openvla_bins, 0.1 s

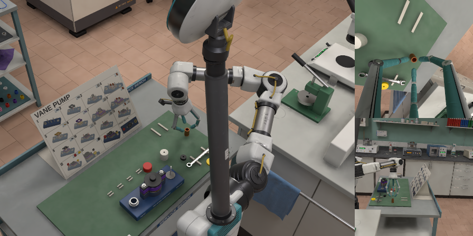R 38 34 1783, 13 52 84, 67 -67 32, 34, tips 0 -24 200, 20 11 200, -20 12 199. Camera 1375, 5 -70 -72

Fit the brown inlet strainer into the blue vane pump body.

129 127 130 119 123 133 49 128 128 128 128 128 128 128 128 128
